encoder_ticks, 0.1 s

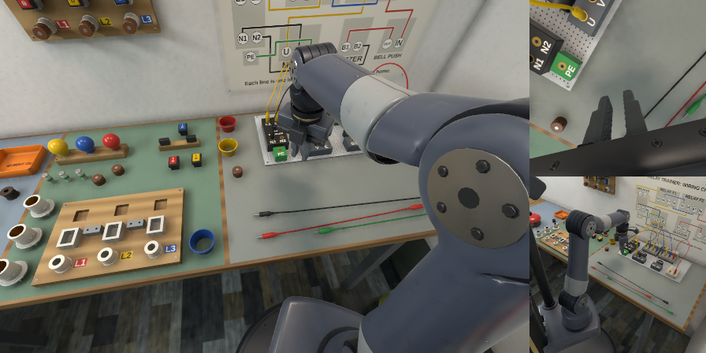R joints -34 21 81 -2 76 44, 426 236 113, 5 0 -100, -18 -98 -1, 17. Torso joints 327. Base. Head 20 52. Camera 11 180 545, 58 21 -79, 34 -94 0
1665,2286,2965,2029,2913,2551,17,327,0,0,2048,2274,2640

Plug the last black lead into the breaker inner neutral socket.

1687,2305,2953,2108,2975,2610,33,327,0,0,2048,2274,2640
